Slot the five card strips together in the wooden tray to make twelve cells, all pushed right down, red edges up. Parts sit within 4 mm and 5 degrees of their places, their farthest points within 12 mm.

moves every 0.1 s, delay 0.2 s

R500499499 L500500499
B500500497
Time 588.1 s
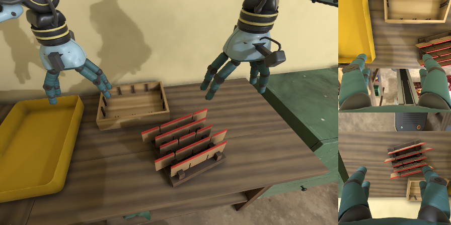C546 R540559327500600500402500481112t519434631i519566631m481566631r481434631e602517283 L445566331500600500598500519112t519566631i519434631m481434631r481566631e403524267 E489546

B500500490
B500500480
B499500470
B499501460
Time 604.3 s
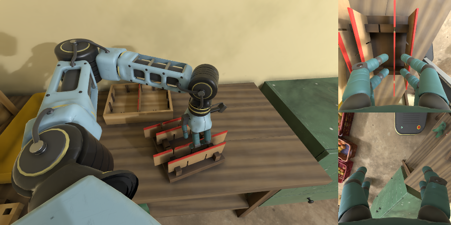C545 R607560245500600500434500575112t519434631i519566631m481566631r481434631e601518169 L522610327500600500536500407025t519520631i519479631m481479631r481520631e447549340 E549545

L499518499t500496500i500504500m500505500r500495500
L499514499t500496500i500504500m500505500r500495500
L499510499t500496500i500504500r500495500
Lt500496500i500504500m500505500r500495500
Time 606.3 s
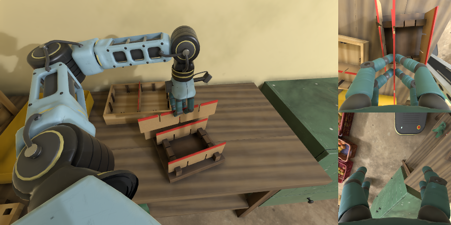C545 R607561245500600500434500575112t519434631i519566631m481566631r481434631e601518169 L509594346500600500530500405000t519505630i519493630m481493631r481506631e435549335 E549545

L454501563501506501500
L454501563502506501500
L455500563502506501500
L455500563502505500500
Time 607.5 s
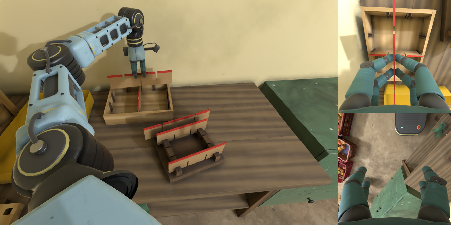C545 R608561245500600500434500575112t519434631i519566631m481566631r481434631e601518169 L468598405501600500512500401000t519505630i519493630m481493631r481506631e435551335 E549545

L495512505
hold
L499501499t500480488i500532476m500534475
hold
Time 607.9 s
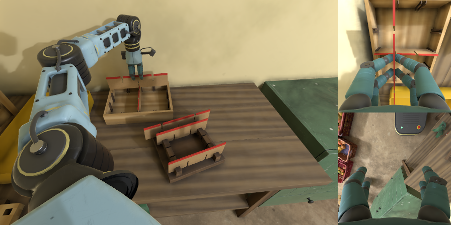C545 R608561244500600500434500575112t519434631i519566631m481566631r481434631e601518169 L465604410500600501510501400000t519505630i519493630m481493631r481506631e439551337 E549545

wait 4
L501498498
hold
hold
L500499498
hold
hold
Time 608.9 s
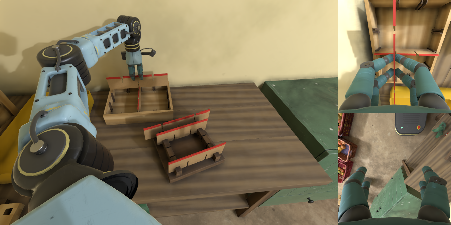C545 R608561245500600500434500575112t519434631i519566631m481566631r481434631e601518169 L465604410500600502510502401000t519505630i519493630m481493631r481506631e438551337 E549545

L500502497500501501500
L500505497500501502500
L500510497
L500514497
L500518498
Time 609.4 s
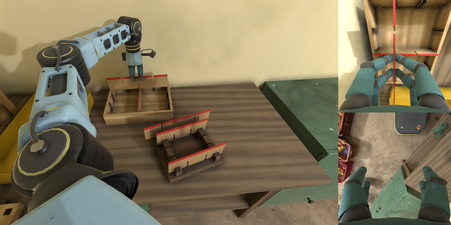C545 R608561245500600500434500575112t519434631i519566631m481566631r481434631e601518169 L465605410499600502509502400000t519505630i519493630m481493631r481506631e438551337 E549545

L500521498500500500500
L500523499
L500526499
L499528499
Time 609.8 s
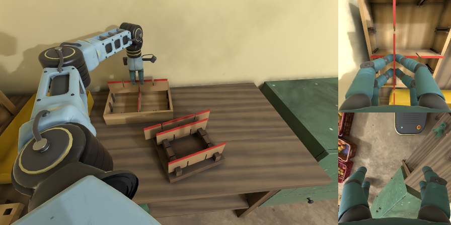C545 R607561245500600500434500575112t519434631i519566631m481566631r481434631e601518169 L465611410498600502509502400000t519505630i519493630m481493631r481506631e438552337 E549545

L499527499
L499524499
L499521499
L499516499
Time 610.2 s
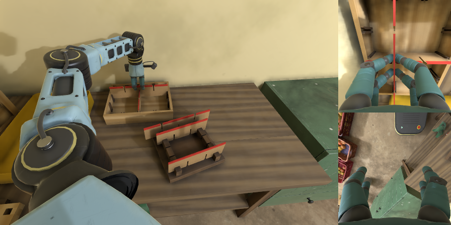C545 R608561245500600500434500575112t519434631i519566631m481566631r481434631e601518169 L465619410498600502509502400000t519505630i519493630m481493631r481506631e439554337 E549545

L499512499
hold
hold
hold
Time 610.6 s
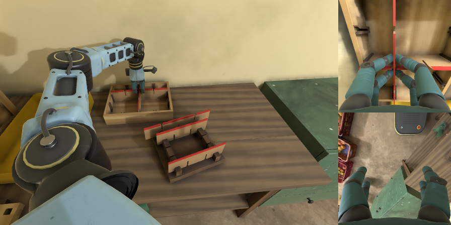C545 R608561245500600500434500575112t519434631i519566631m481566631r481434631e601518169 L465624410498600502509502400000t519505630i519493630m481493631r481506631e440555338 E549545

hold
L500501499t500485492i500526484m500527483r500473483
L500498499t500495498i500509496m500510496r500490496
L500489499t500501500i500499500m500499500r500501500
L500479498t500503500i500497500m500497500r500503500
L503464494500499500500t500505500i500495500m500495500r500505500
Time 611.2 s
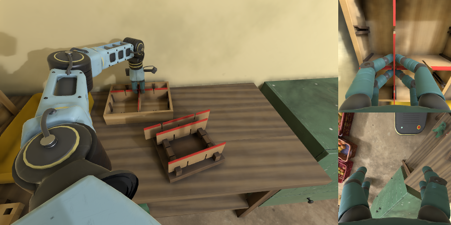C545 R608561245500600500434500575112t519434631i519566631m481566631r481434631e601518170 L465623410498600502509502400000t519506630i519493630m481493631r481506631e440555338 E549545

L508455488500497500500t500513500i500487500m500487499r500514499
L519455476500495500500
L529463464499494500500t500508501i500492501m500492500r500509500
L538474454499493500500t500503501
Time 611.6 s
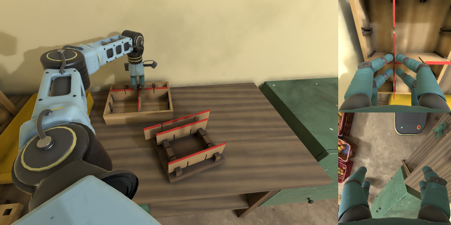C545 R607561244500600500434500575112t519434631i519566631m481566631r481434631e601518169 L466615408498600502510502400009t519512630i519487630m481487631r481512631e437553336 E549545

L542485448499493499500
L544492445499492499500
L545496444499492499500
L546498443499492499500
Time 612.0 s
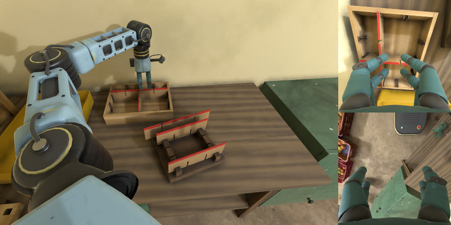C545 R608561245500600500434500575112t519434631i519566631m481566631r481434631e601518169 L476605396498600502517502401025t519520631i519479631m481479631r481521631e432552333 E549545

L546499443499493499500
L546500443499493499500
L546501443498493499500
Re500501501 L545504444498493499500e516495509
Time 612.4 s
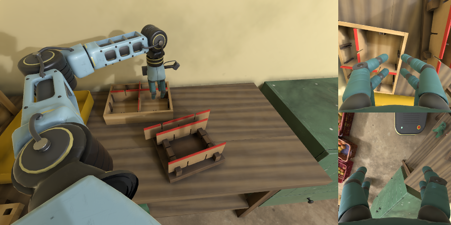C545 R608561245500600500434500575112t519434631i519566631m481566631r481434631e601518169 L491604379499600502525502403025t519520631i519479631m481479631r481521631e430553332 E549545

L543508447498493499500
L534513458499494499500
L523516470
L513514482
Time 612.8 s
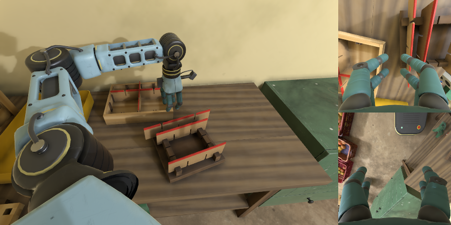C545 R607561245500600500434500575112t519434631i519566631m481566631r481434631e601518169 L505605362499600501532501405025t519520631i519479631m481479631r481521631e434551335 E549545

L506508491
hold
hold
L500500499500499500500
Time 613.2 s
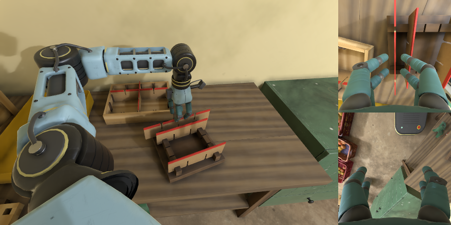C545 R607560245500600500434500575112t519434631i519566631m481566631r481434631e601518169 L511609355499600500535501406025t519520631i519479631m481479631r481521631e437551336 E549545

hold
hold
L499499499
hold
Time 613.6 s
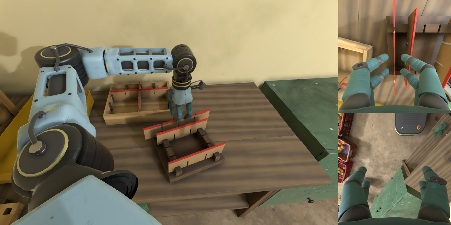C545 R607560245500600500434500575112t519434631i519566631m481566631r481434631e601518169 L511610355500600500536500407025t519520631i519479631m481479631r481521631e437551336 E549545

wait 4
L499507500t500495500i500506500m500505500r500494500
L499514500500500499500
L499518500t500495500i500506500m500505500r500494500
L499518500t500495500i500506500m500505500r500494500
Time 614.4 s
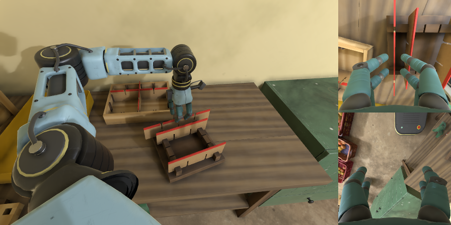C545 R607560245500600500434500575112t519434631i519566631m481566631r481434631e601518169 L511610355500600500536500407024t519520631i519480631m481480631r481520631e437551336 E549545

L499514499t500495500i500506500m500505500r500494500
L499509499t500495500i500506500m500505500r500494500
L499505499t500495500i500506500m500505500r500494500
Lt500495500i500506500m500505500r500494500
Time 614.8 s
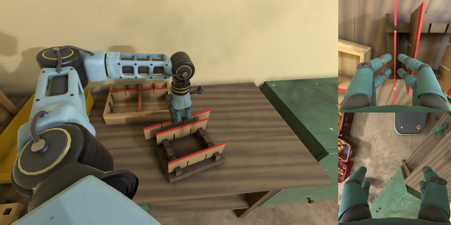C545 R607560245500600500434500575112t519434631i519566631m481566631r481434631e601518169 L511616355500600500536500407010t519513631i519487632m481486631r481513631e437552336 E549545

Lt500495500i500506500m500505500r500495500
L500498499t500497500i500501500m500505500r500499500
L500490499t500495498i500509496m500507497r500491496
L500479499t500486492i500523486m500520488r500478487
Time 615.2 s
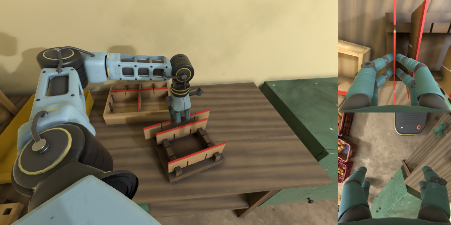C545 R607560245500600500434500575112t519434631i519566631m481566631r481434631e601518169 L511617355500600500536500407000t519508632i519492632m481491631r481508632e437552336 E549545

L500462499t500478486i500534476m500531478r500466476
L499450500t500477485i500536473m500534475r500465474
L496448502500501500500m500533476
L490455506500502501500
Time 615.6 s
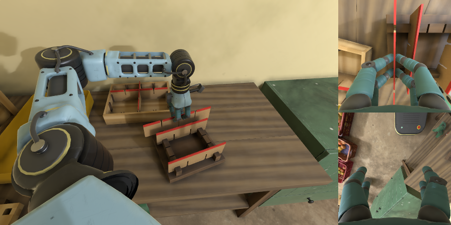C545 R607560245500600500434500575112t519434631i519566631m481566631r481434631e601518169 L511612355500600500536500407000t519506631i519493631m481493631r481506631e436552336 E549545

L478467517500504501500
L465478528500506501500
L453488538500508500500
L447494543501509500500
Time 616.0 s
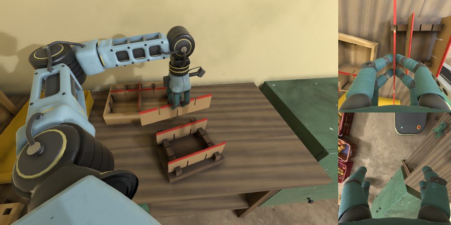C545 R607560245500600500434500575112t519434631i519566631m481566631r481434631e601518169 L508597357500600500535500406000t519506630i519493631m481493631r481506631e435550335 E549545

L444497545501509500500
L443499545501509501500
L443501545501509501500
L444503545501509501500
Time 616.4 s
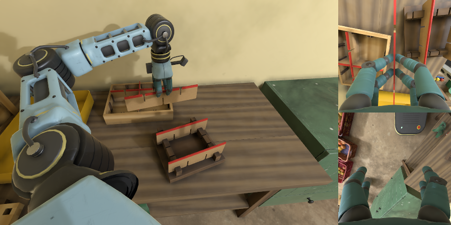C545 R607560245500600500434500575112t519434631i519566631m481566631r481434631e601518169 L493594370501600500526500403000t519506630i519493631m481493631r481506631e428552331 E549545

L446510543502509501500
L451517538502508501500
L464524528502507501500
L477527517
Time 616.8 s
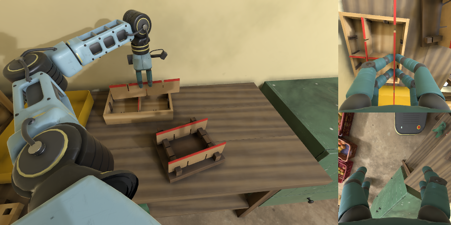C545 R608560245500600500434500575112t519434631i519566631m481566631r481434631e601518169 L476595385501600500516500401000t519506630i519493631m481493631r481506631e424553329 E549545

L489521508501503501500
hold
hold
hold
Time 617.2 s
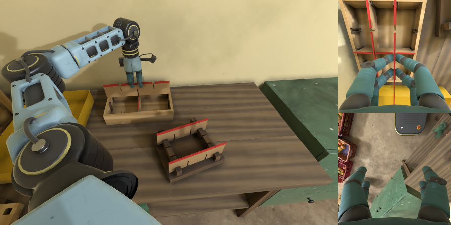C545 R608560245500600500434500575112t519434631i519566631m481566631r481434631e601518169 L466603392500600501510501401000t519506630i519493631m481493631r481506631e424553328 E549545

hold
hold
hold
L501499498
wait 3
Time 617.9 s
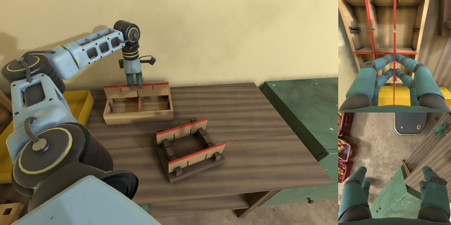C545 R608560245500600500434500575112t519434631i519566631m481566631r481434631e601518169 L466604393500600501510501400000t519506630i519493631m481493631r481506631e424554328 E549545

L500502498501500500500
L500505497
L500510497
L500514497501500500500
L500518498
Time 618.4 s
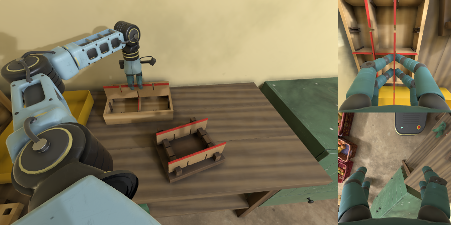C545 R608560245500600500434500575112t519434631i519566631m481566631r481434631e601518169 L466605392500600502510502400000t519506630i519493631m481493631r481506631e423554328 E549545

L500521498
L500523498
L500526499
L500528499
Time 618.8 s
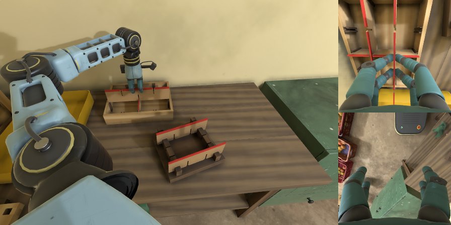C545 R608560245500600500434500575112t519434631i519566631m481566631r481434631e601518169 L466610392500600503510503401000t519506630i519493631m481493631r481506631e423554327 E549545

L500527500
L500524499
L499520499
L500515499
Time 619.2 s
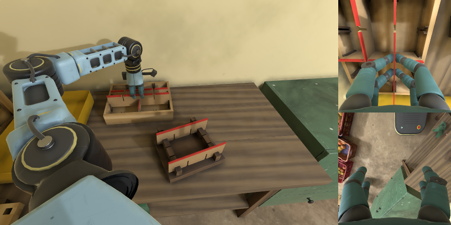C545 R608560245500600500434500575112t519434631i519566631m481566631r481434631e601518170 L467618392500600503510503401000t519506630i519494631m481493631r481506631e423554328 E549545

L500511499
hold
hold
Lt500479487m500533475
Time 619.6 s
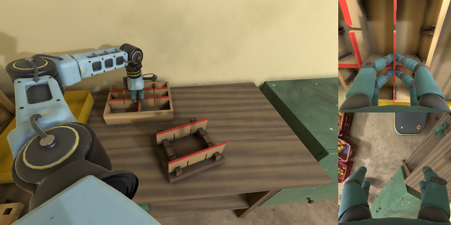C545 R608560245500600500434500575112t519434631i519566631m481566631r481434631e601518170 L466623392500600503510503401000t519506630i519494631m481493631r481506631e424555328 E549545

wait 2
L499501499t500489494i500520489m500519490r500481490
L499498499t500499500i500499500m500500501r500499500
L499489499t500502500i500498500m500498500r500502500
L500478499t500504500i500496500m500496500r500504500
L504464495500499500500t500511500i500490499m500490499r500511499
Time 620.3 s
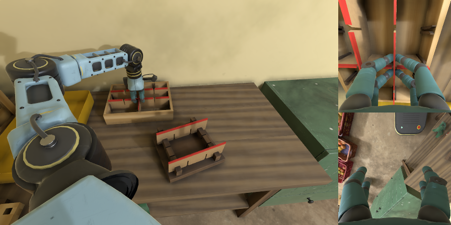C545 R608561245500600500434500575112t519434631i519566631m481566631r481434631e601518170 L466623392500600503510503401000t519507630i519493631m481493631r481506631e424555328 E549545

L509455488500498500500t500514500i500486499m500486499r500515499
L519456475500496500500t500510501i500490500m500490500r500511500
L528464462500495500500i500495500m500495500r500506500
L537475453499495500500r500501500
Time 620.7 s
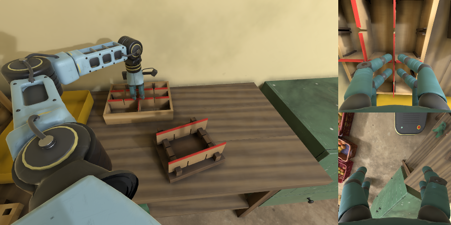C545 R608560245500600500434500575112t519434631i519566631m481566631r481434631e601518169 L468614391500600503511503401016t519516631i519484631m481484631r481515631e423554327 E549545

L541485447499494500500
L544493444499494500500
L545497442499494500500
L545499441499495499500
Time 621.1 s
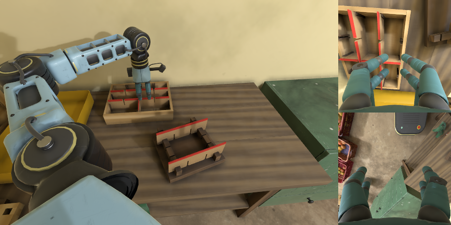C545 R608560245500600500434500575112t519434631i519566631m481566631r481434631e601518169 L478605379500600503516503401025t519521631i519479631m481479631r481521631e421554326 E549545

L545499441498495499500
L545500441498494499500
L545500441498494499500
L545500441499494499500
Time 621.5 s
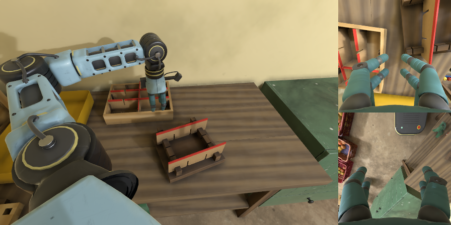C545 R608560245500600500434500575112t519434631i519566631m481566631r481434631e601518169 L492604361499600503522503402025t519521631i519479631m481479631r481521631e423553327 E549545

Re500500500 L545500441499494499500e534495521
L545500441498495500500
L544500442499495500500
L543503444499495500500
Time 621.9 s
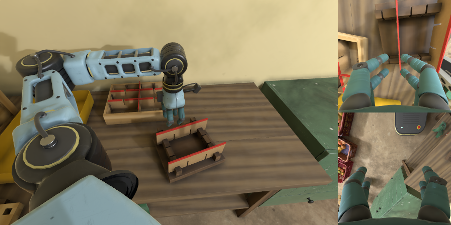C545 R608560245500600500434500575112t519434631i519566631m481566631r481434631e601518169 L506604343500600502528502404025t519521631i519479631m481479631r481521631e430553333 E549545

L540508446499495499500
L532513456498495499500
L523517468
L513514481
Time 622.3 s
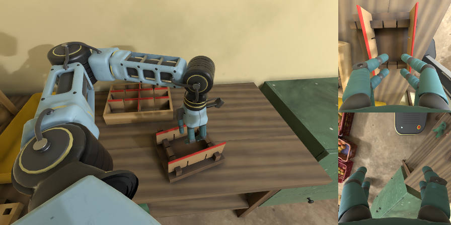C545 R607560245500600500434500575112t519434631i519566631m481566631r481434631e601518169 L520605326499600502533502406025t519521631i519479631m481479631r481521631e445550340 E549545

hold
hold
hold
L499500499
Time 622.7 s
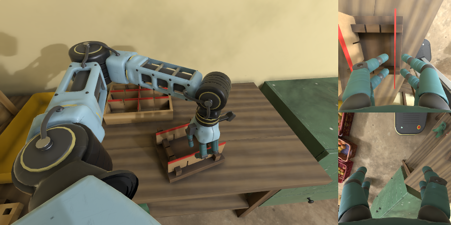C545 R607560245500600500434500575112t519434631i519566631m481566631r481434631e601518169 L526609318500600501536501407025t519521631i519479631m481479631r481521631e453551342 E549545

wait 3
L499500500
hold
hold
L498507500t500494500i500505500m500504500r500496500
L497514501
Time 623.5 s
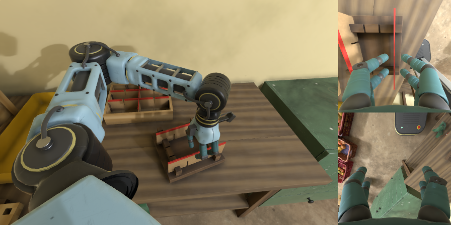C545 R607560245500600500434500575112t519434631i519566631m481566631r481434631e601518169 L526610318500600500536500407025t519521631i519479631m481479631r481521631e453551342 E549545

L498518500t500494500i500505500m500504500r500496500
L498518500t500494500i500505500m500504500r500496500
L499514499t500494500i500505500m500504500r500496500
L499510499t500494500i500505500m500504500r500496500
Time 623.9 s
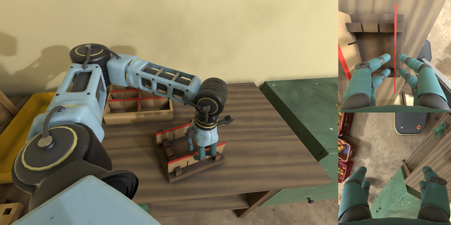C545 R607560245500600500434500575112t519434631i519566631m481566631r481434631e601518169 L525614318500600500536500407015t519515631i519484631m481483631r481517631e453553342 E549545

Lt500494499i500505500m500504500r500496500
Lt500494499i500505500m500504500r500496500
Li500505500m500504500r500496500
L499498500t500501500i500503500m500504500r500496500
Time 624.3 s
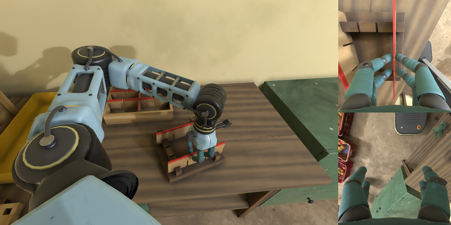C545 R607560245500600500434500575112t519434631i519566631m481566631r481434631e601518169 L525617318500600500536500407002t519508631i519489631m481487631r481513631e453554342 E549545

L499490500t500501500i500500499m500504500r500496500
L500479500i500500499m500504500r500496500
L500463500t500498499i500503499m500501500r500499500
L499452499500499500500t500489495i500516493m500513493r500487493e500483499
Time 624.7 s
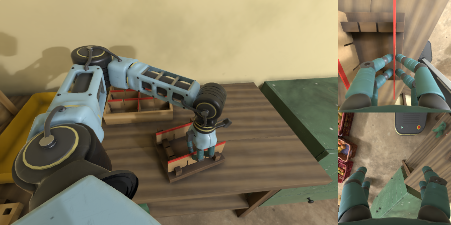C545 R607560245500600500434500575112t519434631i519566631m481566631r481434631e601518169 L525616318500600500536500407002t519508631i519491631m481491631r481509631e453554342 E549545

L497450502500497500500t500481490i500529484m500526484r500475484
L495456507500494500500t500476485i500535475m500534475r500467475
L488467521500489501500m500532477r500468477
L481477536500483501500r500469478
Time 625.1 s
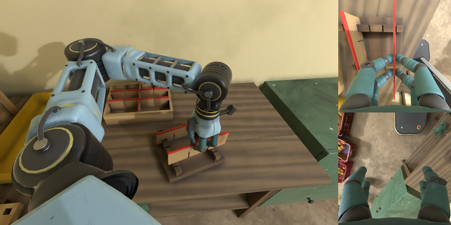C545 R607560245500600500434500575112t519434631i519566631m481566631r481434631e601518169 L525602319500600500538500407000t519506630i519493631m481493630r481506630e452549342 E549545

L475487548500479501500
L471493555501477500500
L469497557501476500500
L469499558501475501500
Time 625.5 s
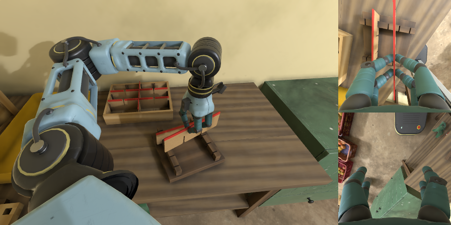C545 R607560245500600500434500575112t519434631i519566631m481566631r481434631e601518169 L520594330500600500554500416000t519506630i519493631m481493630r481506630e445548340 E549545

L469500559501475501500
L469500559501475501500
L469500559501475501500
L469500559501476501500
